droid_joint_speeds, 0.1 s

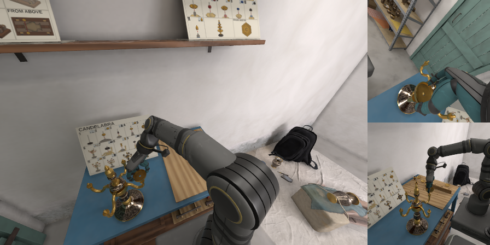R joints -41 -2 -23 109 37 75 -98, 337 195 254, 0 -1 -100, -26 97 -1, 31, tips 12 9 104, 13 67 106, 5 38 53. Torso joints 458. Base. Camera 21 128 707, 76 -29 -59, -36 -93 0

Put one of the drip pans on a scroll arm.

[0.00, 0.03, 0.00, 0.05, 0.03, -0.06, -0.05, 0.81, 0.000, 0.000, 0.000, 0.000, 0.000, 0.000, 0.000, 0.000, 0.000, 0.000, 0.000, 0.000, 0.00]
